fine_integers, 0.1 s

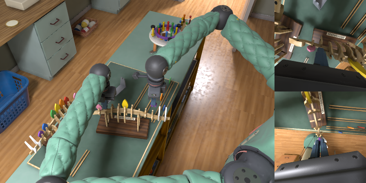R 550 123 237, 0 0 -100, 65 -76 0, 5. L 723 270 171, 0 0 -100, -78 -63 0, 0. Camera 77 653 1069, 50 -46 -73, -67 -74 0
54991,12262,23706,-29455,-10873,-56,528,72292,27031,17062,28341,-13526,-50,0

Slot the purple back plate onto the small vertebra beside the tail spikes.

54815,12774,21852,-29527,-10619,-86,27,72308,27049,17039,28339,-13525,-51,0
